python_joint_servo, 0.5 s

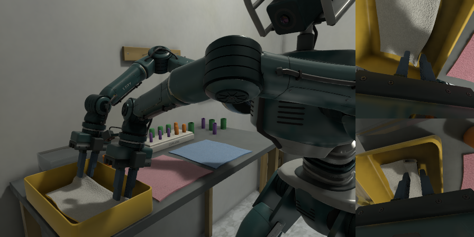R joints -63 140 39 87 -67 45 97, 570 -277 48, 27 11 -96, -87 -40 -29, 22. L joints 103 -13 -114 69 -85 73 15, 487 -103 46, 26 12 -96, -87 -39 -28, 22. Torso joints 289. Base. Camera 561 457 345, -37 -91 -20, -93 38 -2
right.servo_j([-1.092, 2.441, 0.681, 1.513, -1.176, 0.780, 1.701])
right.gripper.move(0.022)
left.servo_j([1.792, -0.221, -1.998, 1.208, -1.476, 1.282, 0.257])
left.gripper.move(0.022)
torso.move(0.289)
base.move(0.000, 0.000, 0.000)

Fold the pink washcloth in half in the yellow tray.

right.servo_j([-0.996, 2.468, 0.702, 1.468, -1.077, 0.974, 1.643])
left.servo_j([1.855, -0.182, -1.895, 1.188, -1.373, 1.373, 0.172])
